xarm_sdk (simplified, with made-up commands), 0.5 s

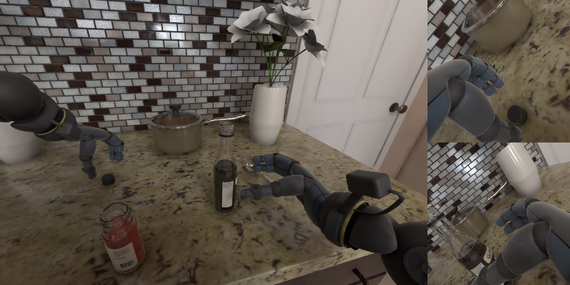R 471 115 91, -14 97 -22, 99 14 -1, 78, tips 17 -7 105, 26 87 107, 7 87 107. L 385 453 53, 1 0 -100, -94 -33 -1, 58, tips 17 -3 106, 26 -77 107, 7 -77 107. Camera 223 49 275, 77 47 -43, 52 -86 0
right.set_servo_cartesian([471.4, 115.3, 90.6, -178.7, -77.3, 96.6])
right.set_gripper_position(803)
right.move_thumb(16.8, -6.9, 105.5)
right.move_index(26.3, 86.7, 106.6)
right.move_middle(7.2, 86.7, 106.6)
left.set_servo_cartesian([385.5, 453.3, 53.2, -179.4, -0.2, -70.9])
left.set_gripper_position(602)
left.move_thumb(16.7, -3.1, 105.8)
left.move_index(26.3, -77.2, 106.7)
left.move_middle(7.2, -77.2, 106.7)

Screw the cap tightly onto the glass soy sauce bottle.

right.set_servo_cartesian([467.4, 148.3, 84.9, -178.7, -77.3, 96.7])
right.set_gripper_position(676)
right.move_thumb(16.9, -0.7, 105.8)
right.move_index(26.3, 79.4, 106.6)
right.move_middle(7.2, 79.4, 106.6)
left.set_servo_cartesian([383.1, 452.4, 28.5, -179.5, 0.3, -70.9])
left.set_gripper_position(481)
left.move_thumb(16.8, -8.7, 105.8)
left.move_index(26.3, -69.9, 106.8)
left.move_middle(7.2, -69.9, 106.8)
